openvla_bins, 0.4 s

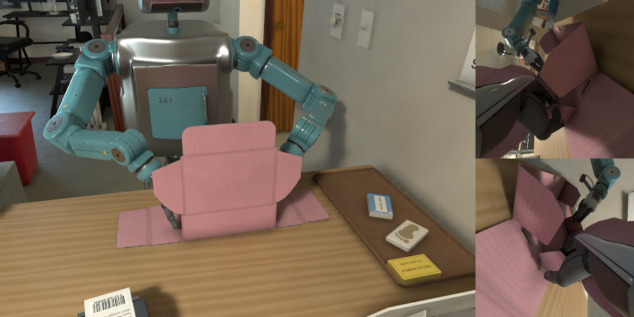R -139 157 904, 9 100 2, 97 -10 20, 13, tips 15 34 125, 21 64 125, 4 60 126. L 79 120 960, -1 100 -10, 95 4 30, 0, tips 17 -37 106, 19 -50 108, 7 -45 63. Base. Camera 593, 1 -88 -47

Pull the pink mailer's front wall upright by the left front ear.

128 128 128 128 128 128 16 128 133 128 128 128 128 128 128 128 128 128 128 128 128 128 0 128 128 128 128 128 128 128 128 128 128 128 128
